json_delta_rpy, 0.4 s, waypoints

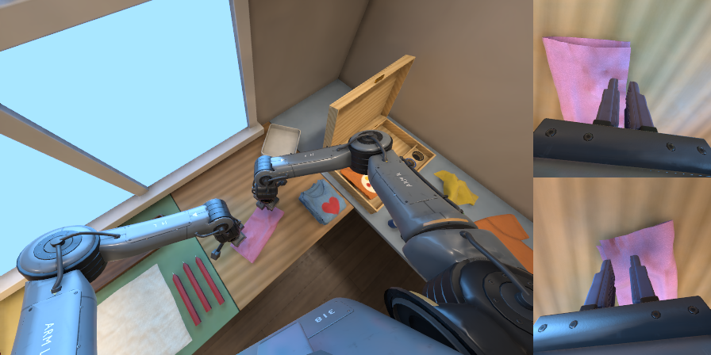R 399 -108 72, 0 0 -100, -89 -46 0, 23. L 331 59 67, 0 0 -100, 92 39 0, 13. Base. Head -25 67. Camera 213 -24 846, 36 -17 -92, -42 -91 0

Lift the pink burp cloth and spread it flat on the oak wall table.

{"right": {"position": {"x": -15.0, "y": 0.4, "z": 3.3}, "rotation": {"roll": 0.0, "pitch": 0.0, "yaw": -8.1}, "grip": 0.28}, "left": {"position": {"x": 10.5, "y": 0.7, "z": 4.2}, "rotation": {"roll": 0.0, "pitch": 0.0, "yaw": -7.7}, "grip": 0.20}, "base": {"forward": 0.0, "left": -0.1, "turn_left": 0.0}}
